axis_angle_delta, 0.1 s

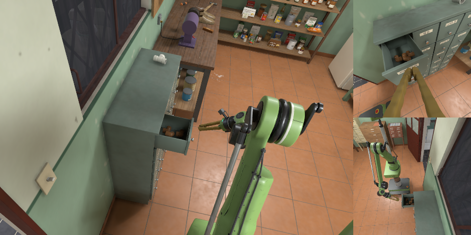R 156 -668 160, 71 -21 -67, -27 -96 1, 0. Camera 265 201 1151, 3 -67 -74, -98 -18 12

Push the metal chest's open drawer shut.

position: -0.1 0.1 -4.1; rotation: -0.06 -0.80 -0.60 4.1; gripper: 0.1
